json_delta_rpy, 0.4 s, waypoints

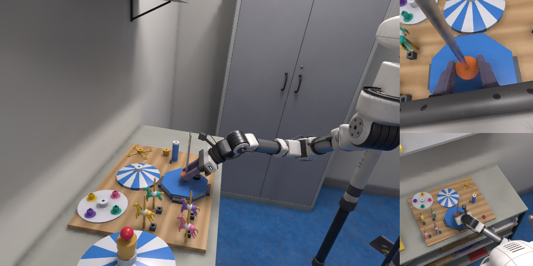R 760 -75 81, 74 9 -67, 12 -99 0, 36. Base. Camera 681 696 611, 6 -91 -42, -99 -12 12

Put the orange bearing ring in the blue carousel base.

{"arm": {"position": {"x": 0.0, "y": 0.0, "z": -20.0}, "grip": 0.31}, "base": {"forward": 0.3, "left": 0.7, "turn_left": 0.0}}
